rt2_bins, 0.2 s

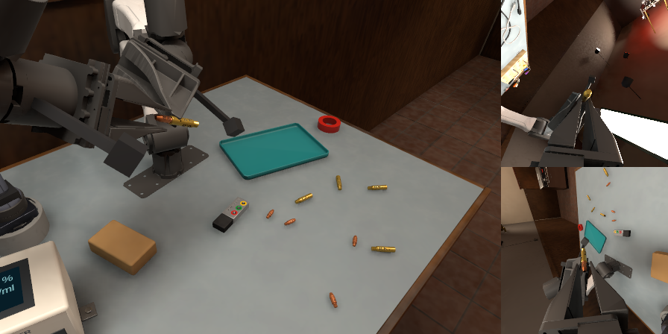R 292 112 309, -2 86 -50, 11 -50 -86, 19. L 287 140 297, 59 -80 15, 34 41 85, 9. Camera 584 -111 527, -46 64 -62, 79 62 5

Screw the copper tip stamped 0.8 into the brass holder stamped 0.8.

0 127 127 127 127 128 129 190 128 128 128 128 128 128 241
